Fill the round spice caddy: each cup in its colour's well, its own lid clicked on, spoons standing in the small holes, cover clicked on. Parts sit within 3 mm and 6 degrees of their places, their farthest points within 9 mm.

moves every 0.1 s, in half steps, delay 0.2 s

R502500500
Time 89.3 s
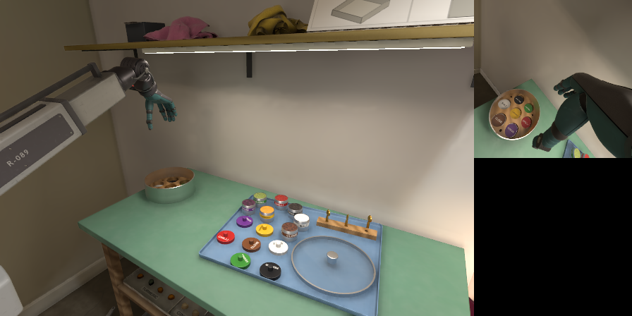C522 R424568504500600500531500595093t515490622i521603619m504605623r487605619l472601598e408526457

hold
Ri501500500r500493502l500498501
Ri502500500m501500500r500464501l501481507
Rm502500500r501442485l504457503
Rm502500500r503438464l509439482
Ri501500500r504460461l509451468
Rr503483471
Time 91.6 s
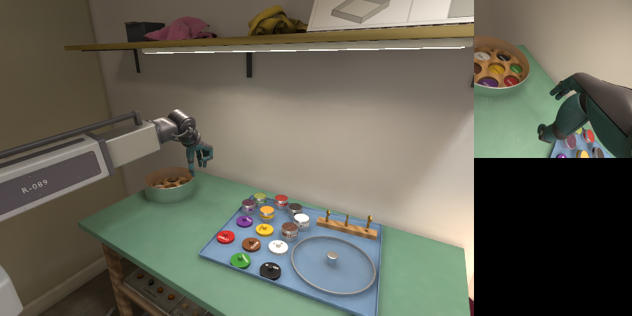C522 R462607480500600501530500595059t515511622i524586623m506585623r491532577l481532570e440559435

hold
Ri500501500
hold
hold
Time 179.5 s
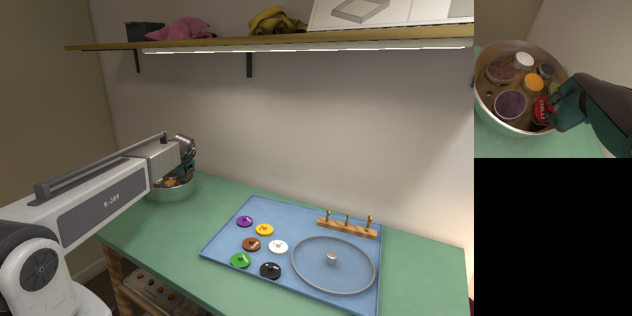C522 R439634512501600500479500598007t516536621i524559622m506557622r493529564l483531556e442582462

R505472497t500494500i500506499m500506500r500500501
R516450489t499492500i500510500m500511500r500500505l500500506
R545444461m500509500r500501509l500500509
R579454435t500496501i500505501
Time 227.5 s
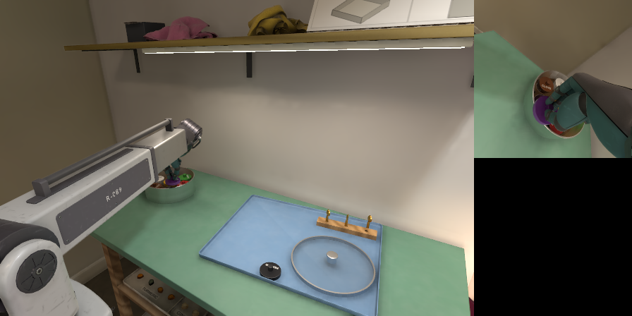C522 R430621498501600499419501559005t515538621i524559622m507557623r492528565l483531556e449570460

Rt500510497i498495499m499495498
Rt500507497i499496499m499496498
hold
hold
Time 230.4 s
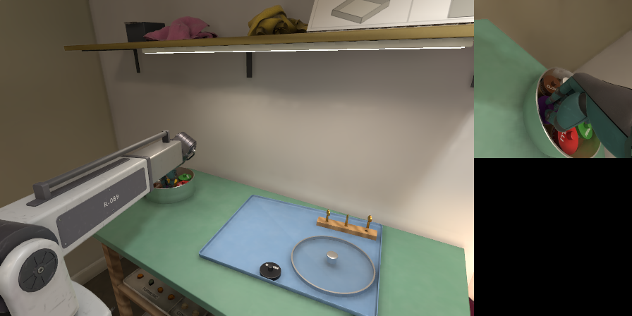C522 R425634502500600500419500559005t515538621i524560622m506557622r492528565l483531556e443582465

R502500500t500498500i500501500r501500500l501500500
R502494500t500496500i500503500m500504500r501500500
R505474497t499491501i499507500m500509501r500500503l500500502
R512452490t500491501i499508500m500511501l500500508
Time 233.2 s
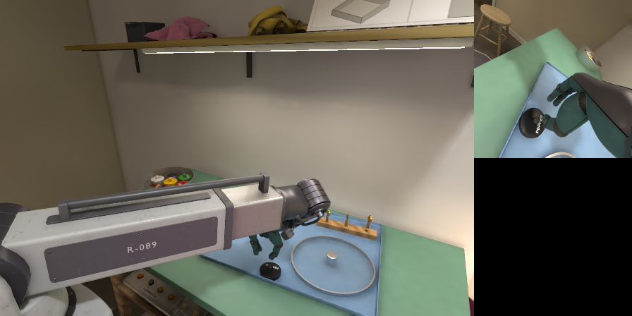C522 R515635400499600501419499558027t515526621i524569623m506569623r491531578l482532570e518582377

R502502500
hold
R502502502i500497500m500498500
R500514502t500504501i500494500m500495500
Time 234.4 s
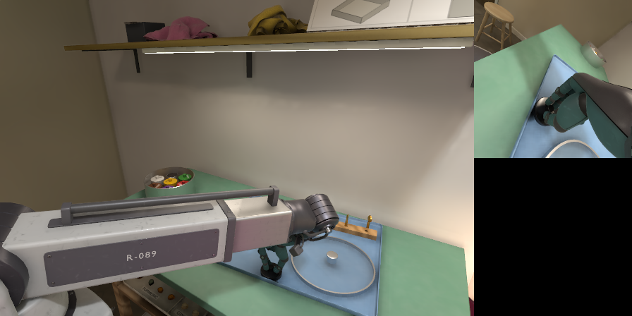C522 R518642397500600500419500558010t515534622i524559622m506559623r491531578l482532570e521588375

Rt500508497i499496499r500499496l501499496
Rt500509497i499496499m500495498
Rt501509497i499496499r500499496l502499496
Rt501510497i499495499m500494498r500499496l502500496
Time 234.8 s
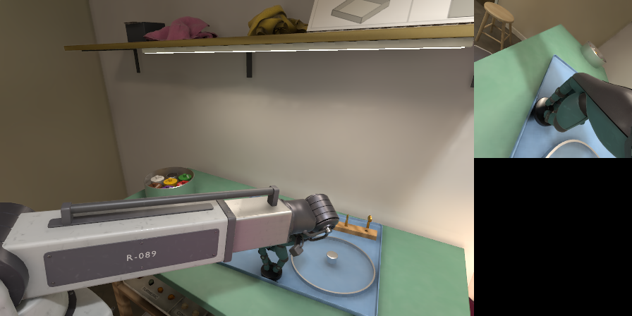C522 R518642397500600500419500558007t515536622i524557622m506558623r491531577l482532568e521588375

Rr500499496l501500496
R500502502r500499496l501499496
R497502504r500499496l500499496
Rr500499496
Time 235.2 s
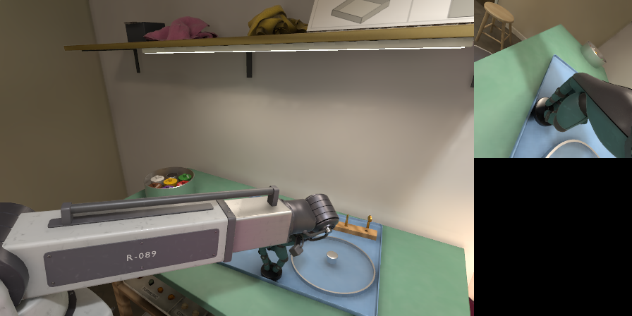C522 R519642397500600500419500558006t515536622i523556622m506557623r492529573l484531563e521588375

R500500502t500509497i500497499m499495498r500499496l500500498
Rr500499496l500501498
Rt500508497m500496498r500500496
R500490502i499498499m500496498
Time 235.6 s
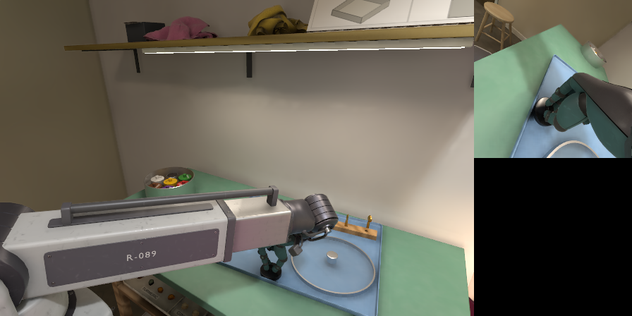C522 R518642397500600500419500558006t515536622i524556622m506557623r492528568l483530559e520588375

R500472502t500507498r500501498l501500501
R486456520t500506498r500501499l501500502
R464448553
R445452584t501508497l500500502
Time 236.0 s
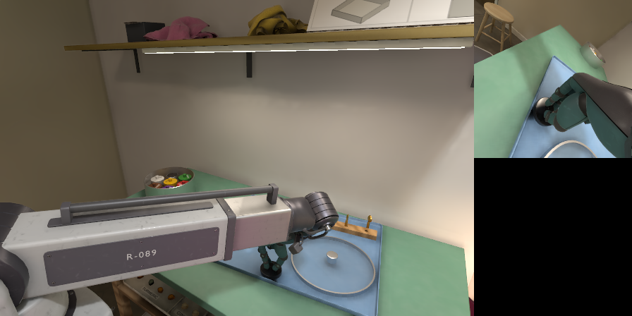C522 R518639397500600500419500558006t515536622i524556622m506558623r492528565l483531557e520586375

R431466604t501510497i499497499m500495498r500501498l500500501
R424478610t501511496i499496499m500494498r500500497
R421486614t501513495i499494498m500493497l501500500
R421490614t501514494i499493498m499492496
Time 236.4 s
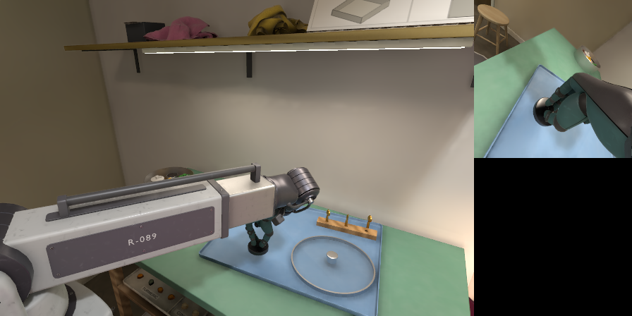C522 R508630411500600499419500558006t515536622i524557622m506557623r492529566l483531558e511578387

R421490616
R421490616
R421490616t501513495l500501500
R423492614
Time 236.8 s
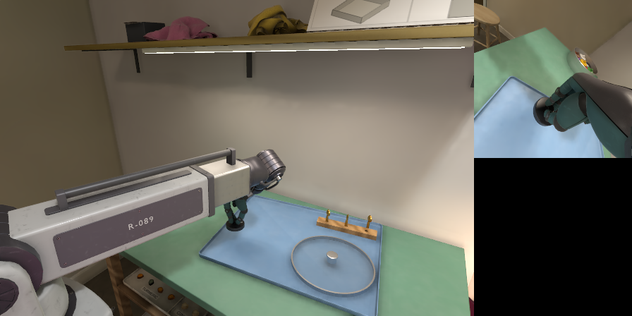C522 R492627434500600499419501558005t516537621i524556622m506557623r492529565l483531557e498576406

R423492614t500512496i499495499m500494498
R423492614
R421492614t500511496i499496499l501499500
R421490614t500510496
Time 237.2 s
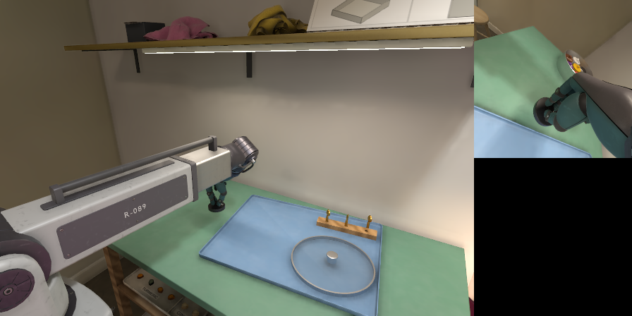C522 R476625458500600499419501558005t515536622i524556621m505557623r492529564l483532557e485574426

R423490616t500508497i499497499m500495498
R423490614t500507498i499498500m500496498
R421492614t500507498l500500502
R423492614
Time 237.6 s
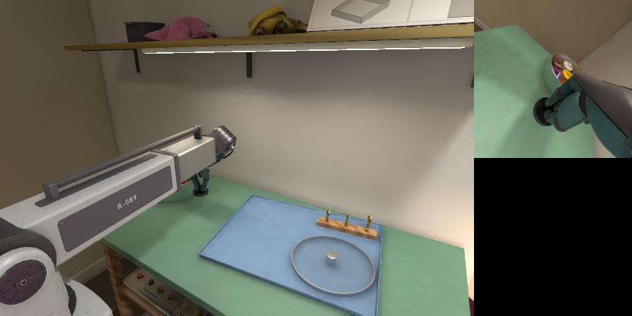C522 R460623481500600499419501558005t515536622i524556621m505557623r492529564l483531556e472572447

R425492615t500509497m500495498
R423490614t501510496i500497499l501500501
R423492614i500496499m500494497l501500500
R423496612
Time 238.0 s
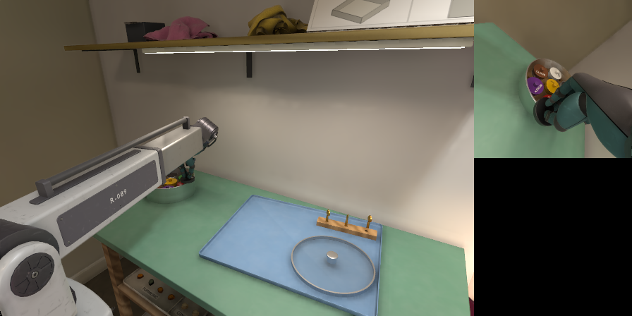C522 R444621504500600499419501558006t515536622i523556622m505557623r492529564l483531557e460571469

R428500609t500511496i499494499m500492497
R439508593m500493497
R458520564t500510496i499497499m500494497
R478522535t500508497i499498499m500495497
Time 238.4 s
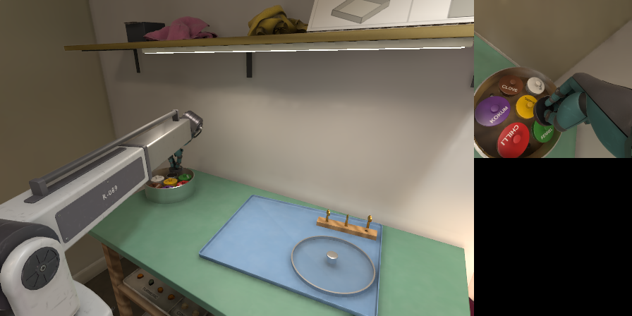C522 R427620527500600499419501558005t515536622i524556621m506557623r492529564l483531557e446570491

R493514515t500506498i499499500m500496498
Rt500504499i499500500m500497499r499501500l501500502
R502500498502500500500t500506498i499499500m500496499r499501501l501500503
Rt500508497i499497499m500495498r499501500
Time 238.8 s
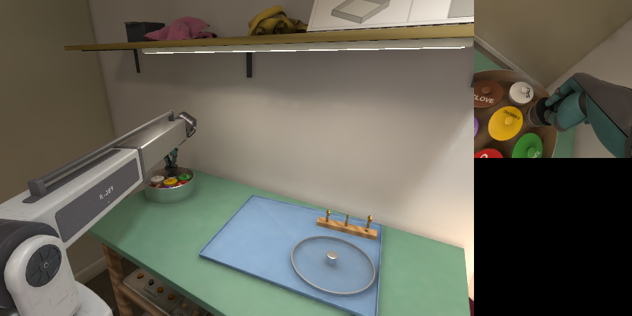C522 R421624537500600499419501558006t515536622i524556621m506557623r492529564l483531557e441573500

R504510501t500509497r500500498l501500501
R504530503t500509497i500496499m500494497l501500499
R502540500
R502536500t500509497i499496499
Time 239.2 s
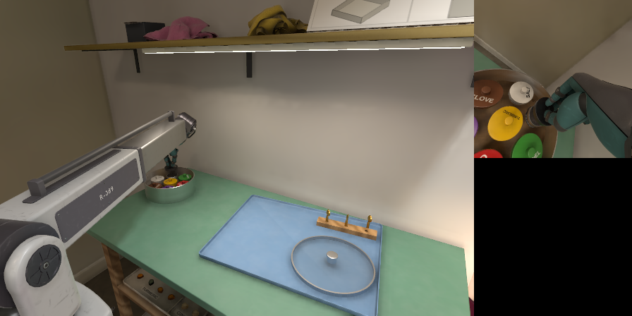C522 R421624537500600500419500558006t515536622i523556622m506557623r492529566l483531558e441573499

R502526498
R502520500t500508497i499498499m500495498
R502518500
R502518500
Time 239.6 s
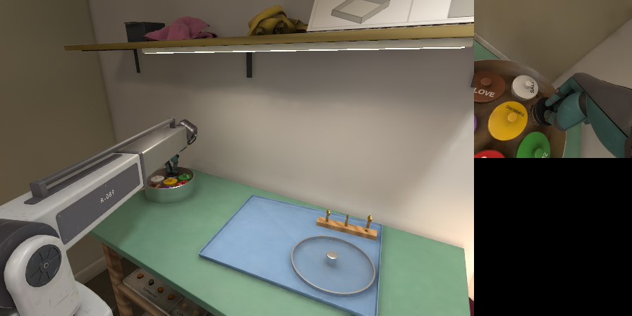C522 R421632537500600500419500558005t515536622i524556621m506557623r492529564l483530557e441580499

R502518500t500509497i499496499m500494498
R502524500t500511496i499495499m500493497
R502524500t500513496
R502524500t501514495i499493498
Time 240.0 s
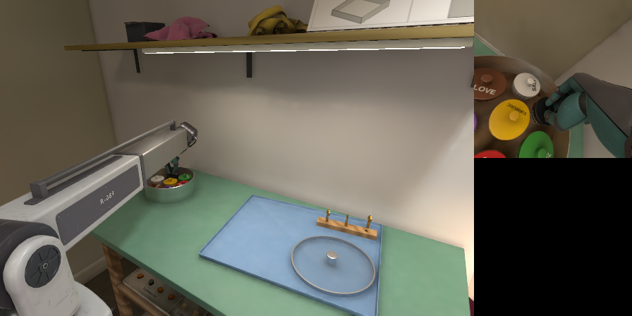C522 R421634537500600500419500558006t515536621i524556621m506557623r492529564l483530557e441582500

hold
hold
R502516500t501507498i499497499m500496499
R502510500t499500500i500501500m500500501r499500500l499500500
R502506500t500499500m500501500r500500501l500500501
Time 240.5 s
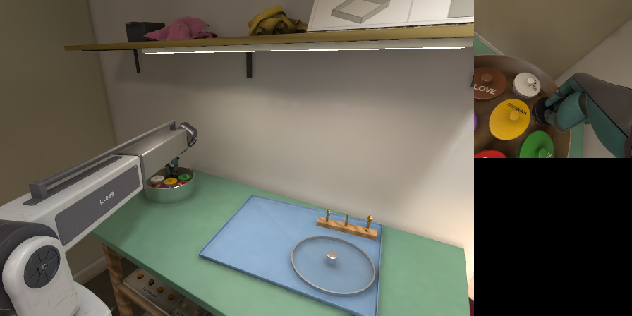C522 R421634537500600500419500558005t515536621i524555621m506557622r492529564l483530557e441582500

R502502500i500501500r501500500l501500500
Rt500499500m500502500r501500500l501500500
R502496498t500499500i499501501m500502500r500500499
R507474497t499494500i500505501m500506500r499500500l500500501
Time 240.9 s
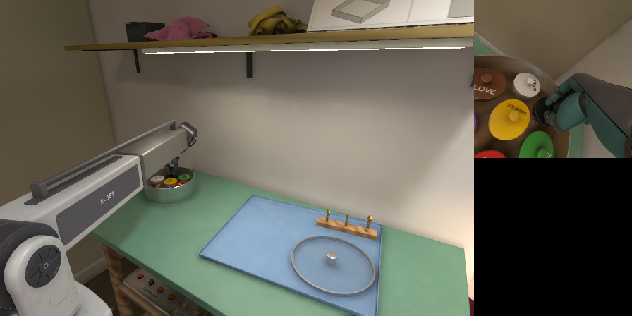C522 R421634537500600500419500558007t516535621i525557622m506558623r493529565l483530557e441582500

R516450493500502500500t499491500i499512501m500510500r499500503l500499505
R547438474500506500500t499493500i499509501m500507500r499501510l500501508
R581440453500512500500t500498500i499505500l500501506
R608458440500522502500l500501504
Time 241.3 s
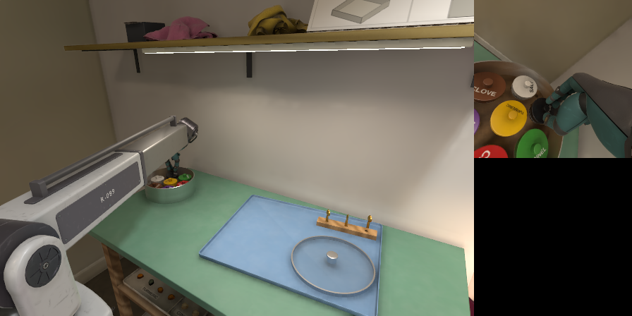C522 R423629536500600500419500559018t515530621i524563623m506564623r492529566l483530558e442577499

R615478433500530502500t500501501r499502505l500502507
R620494432500536500500
R619500434500538500500l500501502
R619504434498540500500l500501502
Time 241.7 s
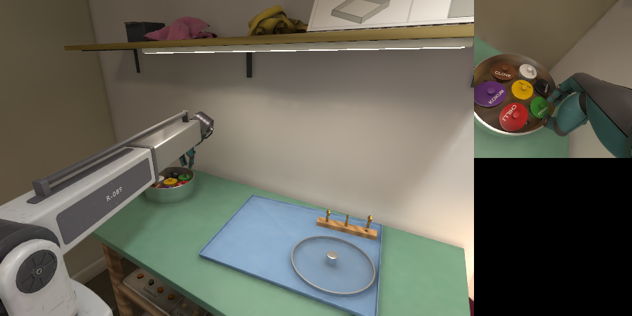C522 R442620525499600500428500570025t515528621i523567623m506568623r492530575l482531566e457570484

R620506432498540498500
R620506432498540498500
R619506434500540500500
R621506434500540500500l500500501
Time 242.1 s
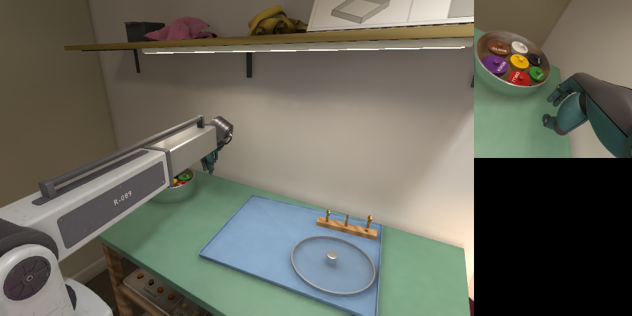C522 R470621509500600500454500589025t515528622i523567623m506568623r491532578l482532570e473570466

R619506434500540498500
R620504432498540498500
R618504431498540498500
R617506433498540500500
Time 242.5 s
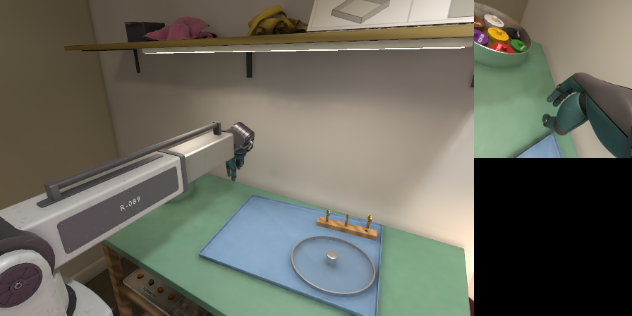C522 R494622495500600501481499598024t515528622i523567623m506568623r491532579l482532570e488571450

R619506434500540500500
R619506434500540498500
R619504434498542498500
R619504436498540498500
